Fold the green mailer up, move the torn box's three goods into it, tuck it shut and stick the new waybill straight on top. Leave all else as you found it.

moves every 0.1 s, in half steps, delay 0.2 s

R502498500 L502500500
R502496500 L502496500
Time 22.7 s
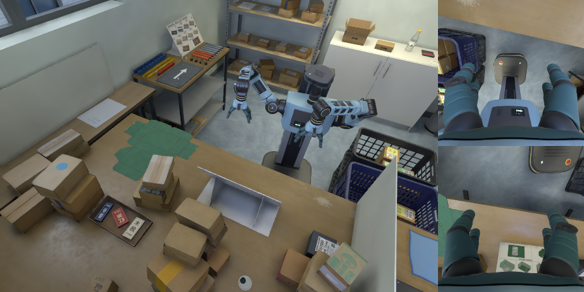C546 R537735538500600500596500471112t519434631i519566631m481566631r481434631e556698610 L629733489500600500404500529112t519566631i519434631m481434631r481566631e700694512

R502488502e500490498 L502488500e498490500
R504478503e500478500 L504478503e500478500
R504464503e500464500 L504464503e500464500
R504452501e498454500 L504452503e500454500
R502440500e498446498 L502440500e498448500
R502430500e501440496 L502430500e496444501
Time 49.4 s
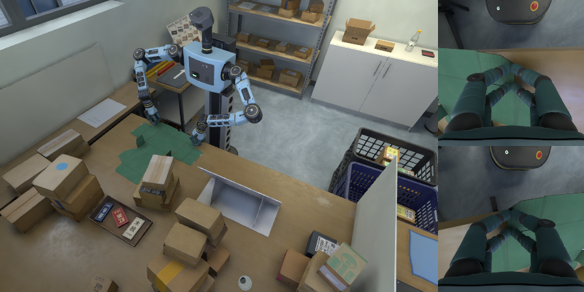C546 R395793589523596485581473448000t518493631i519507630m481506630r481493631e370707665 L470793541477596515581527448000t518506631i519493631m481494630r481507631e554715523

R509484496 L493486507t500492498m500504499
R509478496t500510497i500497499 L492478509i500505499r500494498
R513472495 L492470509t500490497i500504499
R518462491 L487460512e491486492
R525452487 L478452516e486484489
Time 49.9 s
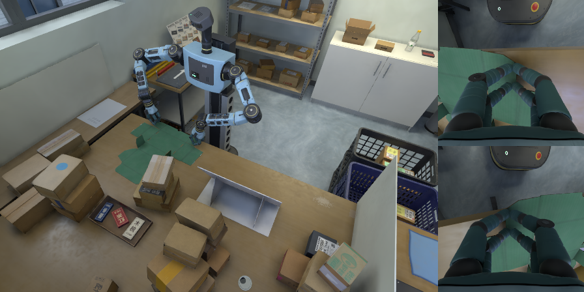C546 R395791589522596486581474448000t518491633i519505629m481505630r481491632e370707665 L470791541477596515581527448000t518509633i519495630m481495630r481509632e554715522

R535446479 L467446522
R549446471 L455446530
R561452461i500498500e492502462 L441452539
R572466456 L429464547
R582486449t500510496r500505498 L420486551t500489495
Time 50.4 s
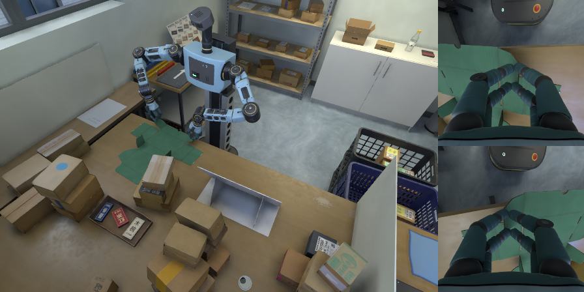C546 R400780586522597486582474448000t518489634i519504629m481505630r481492631e369705665 L465780544478596515581526448000t518513635i519498629m481495630r481508631e551712520

R582506449 L418506553
R577526453 L420528551
R572542456 L429544547m500505498
R561554461t501501500i500494498 L441556539
R549562469t501500500 L455564530
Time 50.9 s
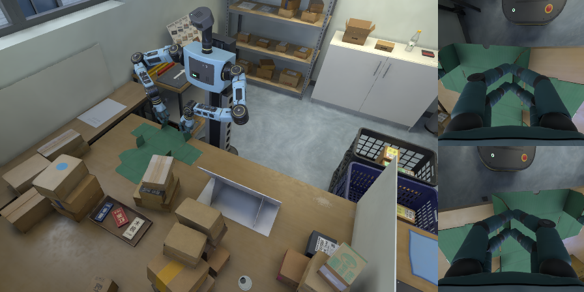C546 R415778576523596486581473448000t518498630i519509631m481506630r481493631e368709652 L450777554477596515581528448000t518503631i519492631m481492631r481504630e535715519

R535562481i500494498 L469564520
R523550488t500500499 L483550515
R513496497i500495498 L492494509e488494500
R502440502i500495498 L502440502
R481410504t500503499 L513412484
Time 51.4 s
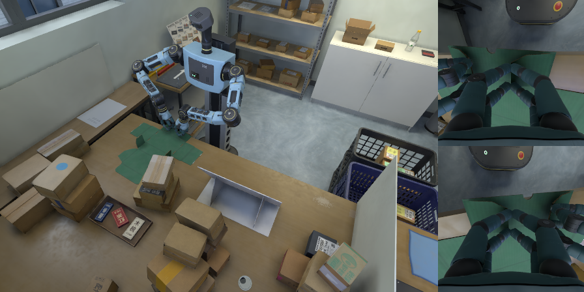C546 R423789571523596486581473448000t519495631i519508631m481506630r481493631e371717643 L442788559477596516581528449000t518505631i519493631m481493631r481505631e525722522

R458412506 L526414462
R425438507t500504499i500495498 L540440433
R396466507m500497499 L553468409
R378490508 L563492394
R373508513 L568508389i500504498
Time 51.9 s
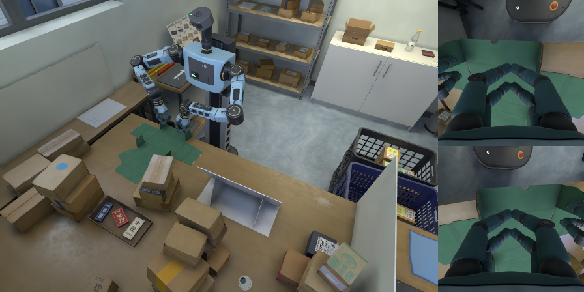C546 R415775572523596485581473448000t519495631i519508631m481506630r481493631e369711647 L446774552476596515581528449000t518505631i519493631m481493631r481505631e529715519

R372520517 L572522390
R373532521 L573532393t500496498
R373538521t500503498e500490520 L573538393
R373542523i500496498 L575542395
R373544523 L576546397t500497498e547490512
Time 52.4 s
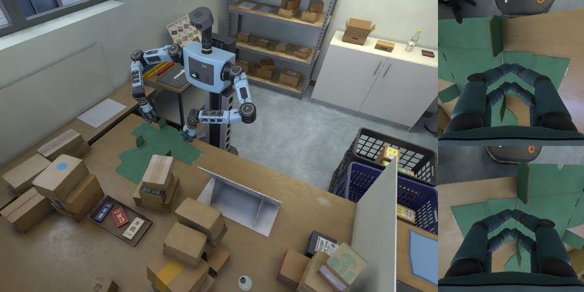C546 R389777575524596485581472448000t519495631i519508631m481506630r481493631e368707656 L459777530476596516581529449000t518505631i519493630m481493631r481505631e546711519

R379546524 L576546399r500497498e537490510
R396546521 L564546415i500503499m500505498
R421546516 L549546432
R453546509t500502499 L528548461
R481544502 L512546482r500497499
